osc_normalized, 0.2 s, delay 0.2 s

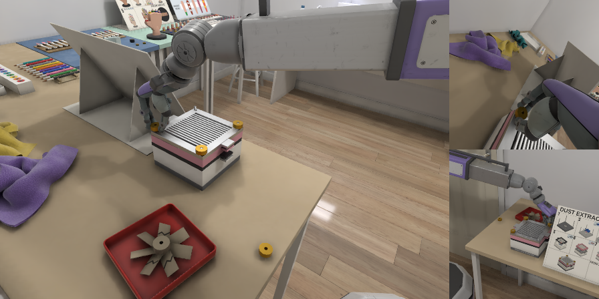R 807 113 879, -1 1 -100, 100 -6 -1, 17, tips 14 32 122, 24 63 123, 6 64 122, -8 29 70, -17 30 60. Base. Camera 391 517 1216, 40 -71 -58, -85 -52 5

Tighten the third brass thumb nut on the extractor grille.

[0.001, -0.004, 0.005, -0.012, -0.003, -0.607, 0.96, 0.000, 0.000, 0.000, 0.000, 0.000, 0.000, 0.000, 0.000, 0.000, 0.000, 0.004, -0.007, 0.000, 0.000, 0.000, 0.000, 0.000, 0.000]
